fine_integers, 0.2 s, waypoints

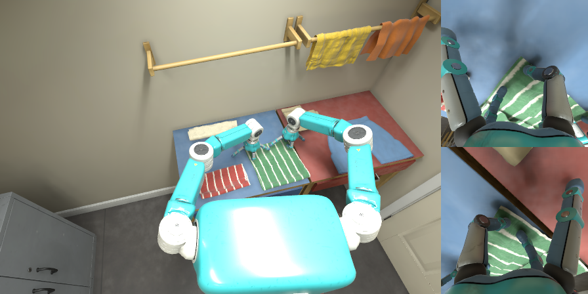R 567 -226 813, 1 2 -100, -99 -13 -1, 17, tips 0 -17 119, 91 0 113, 0 13 117, -91 0 112. L 516 -26 813, 0 -1 -100, 99 14 0, 43, tips 0 28 123, 96 0 108, 0 -28 123, -96 0 109. Base. Camera -137 114 1868, 56 1 -83, -5 -100 -5
56722,-22582,81256,-23520,20546,112,1712,0,-1731,11884,9132,0,11279,0,1321,11725,-9137,0,11249,51595,-2614,81285,20554,23725,-111,4280,0,2810,12295,9631,0,10817,0,-2810,12291,-9585,0,10894,0,0,0

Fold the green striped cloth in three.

56767,-22584,81044,-23522,20548,117,4295,0,-2786,12311,9597,0,10863,0,2860,12339,-9673,0,10877,51577,-2602,80933,20562,23748,-109,4299,0,2896,12325,9642,0,10793,0,-2821,12325,-9664,0,10819,4,3,-5
